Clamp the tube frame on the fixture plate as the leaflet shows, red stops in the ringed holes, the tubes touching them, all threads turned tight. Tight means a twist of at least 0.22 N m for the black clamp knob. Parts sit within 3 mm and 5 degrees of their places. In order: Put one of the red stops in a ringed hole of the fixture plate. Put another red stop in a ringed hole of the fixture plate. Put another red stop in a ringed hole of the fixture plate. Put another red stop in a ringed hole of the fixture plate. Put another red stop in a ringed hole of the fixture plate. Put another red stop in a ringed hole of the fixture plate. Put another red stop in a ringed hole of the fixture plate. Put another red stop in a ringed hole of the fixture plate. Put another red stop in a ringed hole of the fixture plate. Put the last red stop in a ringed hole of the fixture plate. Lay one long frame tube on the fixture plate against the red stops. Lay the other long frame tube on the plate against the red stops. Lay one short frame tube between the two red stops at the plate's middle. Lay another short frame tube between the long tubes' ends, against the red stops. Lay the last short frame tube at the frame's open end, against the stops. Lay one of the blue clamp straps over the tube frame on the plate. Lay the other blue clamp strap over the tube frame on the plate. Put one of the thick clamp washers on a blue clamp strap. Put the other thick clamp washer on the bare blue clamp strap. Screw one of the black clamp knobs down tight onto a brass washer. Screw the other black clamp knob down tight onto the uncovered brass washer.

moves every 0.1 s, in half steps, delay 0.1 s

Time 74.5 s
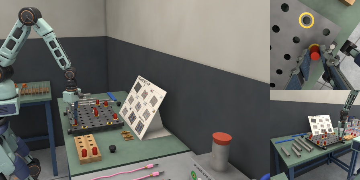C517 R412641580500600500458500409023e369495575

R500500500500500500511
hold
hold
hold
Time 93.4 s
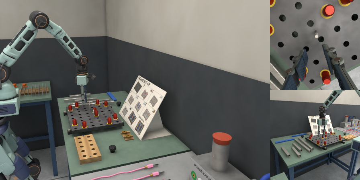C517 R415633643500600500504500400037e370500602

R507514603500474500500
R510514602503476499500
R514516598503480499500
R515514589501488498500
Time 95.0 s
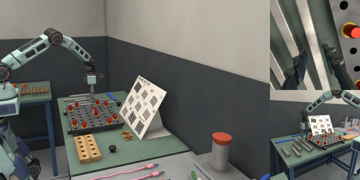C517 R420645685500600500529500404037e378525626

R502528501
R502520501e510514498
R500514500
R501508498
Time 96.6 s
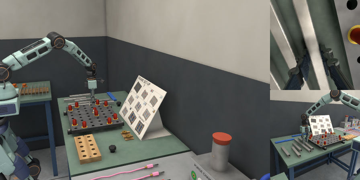C517 R421651685500600499530499404024e380530627

R502414479500526500500
R505412455500542500500
R509426430500556500500
R517452412500560500500
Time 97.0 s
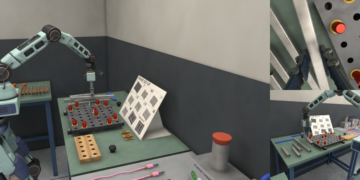C517 R422635679500600500510500401024e376517621

R525476400499560502500
R534490400499560502500
R545494401500562500500
R554496409500560500500
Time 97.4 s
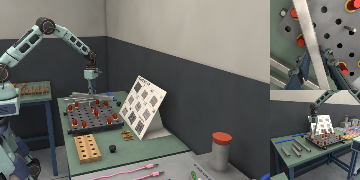C517 R427628658500600500463500407024e373507611

R561498412498560499500
R569500419498560499500
R573502430498558499500e532524478
R565508444498548499500e533528484
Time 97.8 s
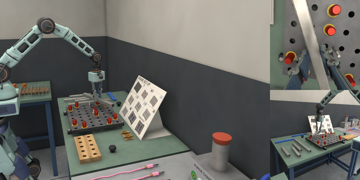C517 R440628639500600500425500434024e376508606

R554510456499538497500e528526494
R536512474501528498500e519520499
R522514484501520498500
R511510492498510499500
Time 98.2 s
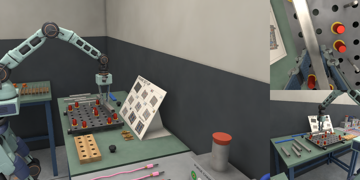C517 R452631629499600500408499460024e383514603

hold
R499498502500500500500
R500496500
hold
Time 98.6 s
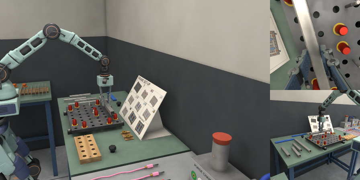C517 R453632628500600499406500465024e384515604

R501502498
R501510498
R501518498
R500526500
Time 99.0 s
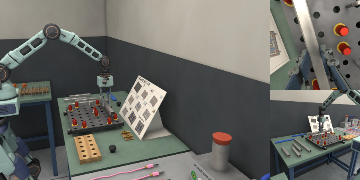C517 R453634628500600500406500465024e384516604

R500528500
R500526500501502498500
R498520499
R498516499500500500500
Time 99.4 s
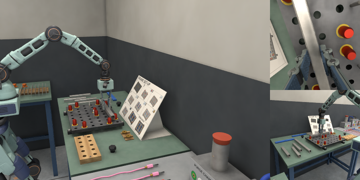C517 R454640628500600500406500465024e386519605

R500510500
R502504501
R504500502
R504498502
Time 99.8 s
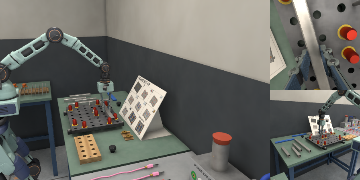C517 R454643628500600500406500465024e387520605

hold
R502498501
hold
hold
R502500501500500500512
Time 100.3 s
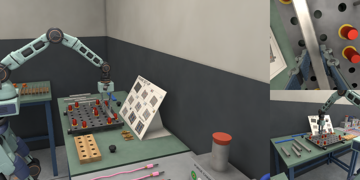C517 R454643628500600500406500466024e387521605

hold
hold
hold
R498492499
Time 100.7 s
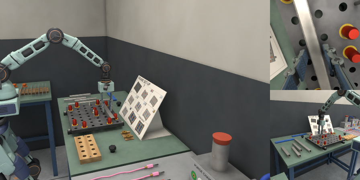C517 R454643628500600500406500466037e387521605

R498472499
R495452506
R487438520500498500500
R473450542500484500500
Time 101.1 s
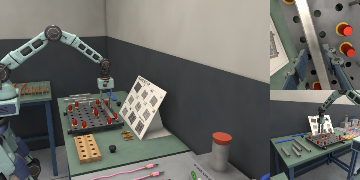C517 R453635629500600500406500465037e385518605

R458476568500462500500
R446496582500446500500
R443502588500440500500
R443502588499440502500
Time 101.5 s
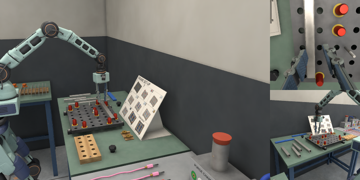C517 R444630644500600500421500438037e380513609

R446502587500442500500
R445502589500440500500
R444502586500440500500
R443504588502440501500e495514527
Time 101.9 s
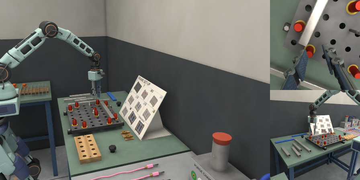C517 R432631664500600500457500410037e376513615

R444508586502442501500e497518528
R447512585500442500500e496522534
R447516585500442500500
R452522574500450500500
